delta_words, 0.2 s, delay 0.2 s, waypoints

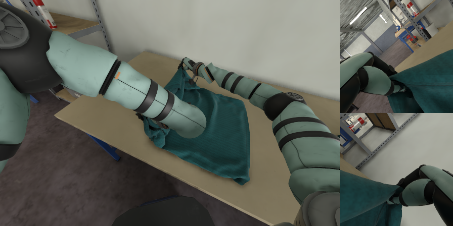R 78 349 609, -39 74 54, -43 -67 61, 0, tips 13 37 105, 19 44 106, 3 40 106. L -81 347 255, -36 89 27, 84 44 -32, 0, tips 13 -37 105, 19 -43 106, 3 -38 105. Base. Head -12 38. Camera 465, 4 78 62, 100 -5 0

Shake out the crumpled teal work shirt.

R left 44 down 34 away 20 ccw 2t505538477i495472485m502487491 L left 44 down 34 away 19 ccw 1 tipleft 4 open 1t505464478i494527484m502512492 B500500500
